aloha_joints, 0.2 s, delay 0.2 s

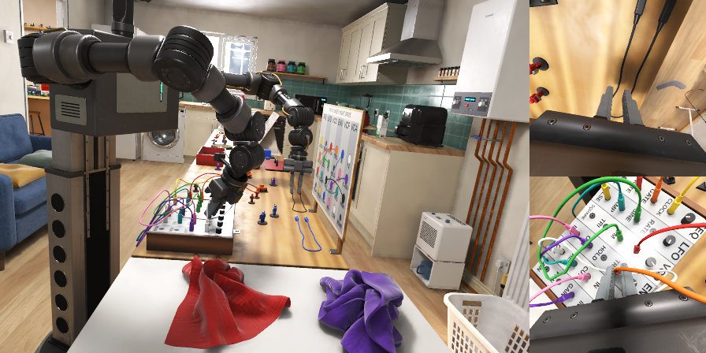R joints 97 0 -128 88 -47 39 10, 409 -30 867, -51 9 -86, 17 98 0, 12. L joints 95 60 -122 94 -52 7 58, 501 439 847, 8 -19 -98, 92 40 0, 18. Torso joints 748. Base. Camera 908 -865 1215, -37 90 -23, 91 40 10
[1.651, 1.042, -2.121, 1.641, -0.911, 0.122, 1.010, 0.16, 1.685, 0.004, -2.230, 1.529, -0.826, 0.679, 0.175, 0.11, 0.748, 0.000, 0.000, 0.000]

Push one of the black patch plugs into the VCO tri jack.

[1.565, 1.003, -2.116, 1.585, -0.845, 0.107, 0.997, 0.16, 1.662, -0.004, -2.241, 1.510, -0.820, 0.668, 0.165, 0.00, 0.747, 0.000, 0.000, 0.000]
